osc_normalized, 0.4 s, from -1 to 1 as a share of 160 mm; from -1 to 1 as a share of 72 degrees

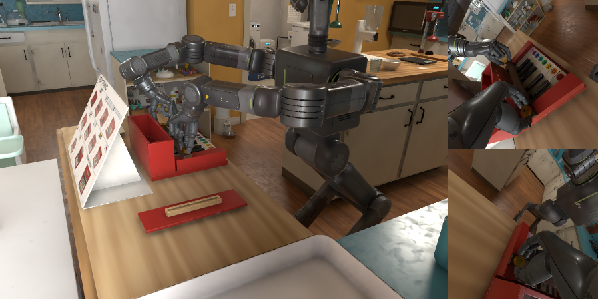R 481 -260 954, 10 12 -99, -99 13 -9, 24, tips 15 26 124, 23 65 126, 6 66 125, -10 40 66, -21 39 60. L 482 -24 954, 14 8 -99, 1 100 9, 23, tips 15 -28 124, 24 -66 125, 6 -67 125, -10 -40 66, -21 -39 59. Base. Camera 835 928 1416, -41 -81 -42, -89 45 1

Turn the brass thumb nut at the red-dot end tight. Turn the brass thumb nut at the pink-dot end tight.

[0.000, 0.003, -0.008, 0.025, 0.044, -0.443, 0.95, 0.024, 0.201, -0.086, -0.014, -0.099, -0.043, -0.003, -0.093, -0.044, -0.001, -0.001, -0.018, 0.001, 0.001, -0.013, 0.005, 0.008, -0.002, 0.004, -0.001, -0.454, 0.93, 0.014, -0.135, -0.055, -0.008, 0.065, -0.020, -0.003, 0.062, -0.025, 0.000, -0.003, -0.010, 0.000, 0.000, 0.000, 0.000, 0.000, 0.000]
